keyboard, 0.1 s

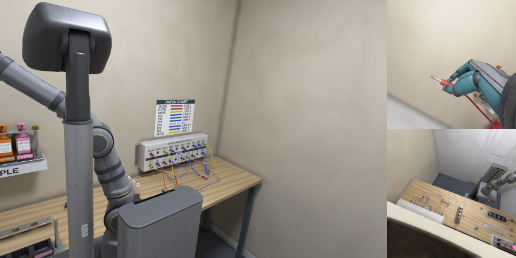R -663 -7 598, -99 -13 -7, -8 9 99, 2, tips 14 30 104, 13 51 105, 6 38 53. Base. Camera 777, 3 26 96, 99 -11 0

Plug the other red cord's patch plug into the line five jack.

> s1 x2
